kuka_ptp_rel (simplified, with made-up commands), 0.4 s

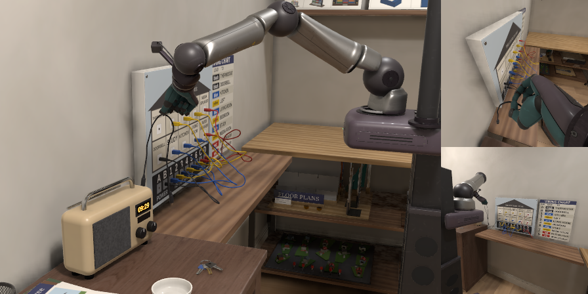R joints -24 63 46 58 98 -99 -9, 622 311 376, 56 -1 -83, -6 -100 -3, 0, tips 17 39 107, 19 51 108, 7 45 63, -10 43 56, -22 41 51. Torso joints 864. Base. Camera 32 1565 624, 31 -92 -24, -95 -32 1

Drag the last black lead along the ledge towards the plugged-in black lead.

PTP_REL {A1 -2.16, A2 10.95, A3 -1.12, A4 -13.75, A5 1.25, A6 -0.61, A7 -3.36}
GRIP(0.2)
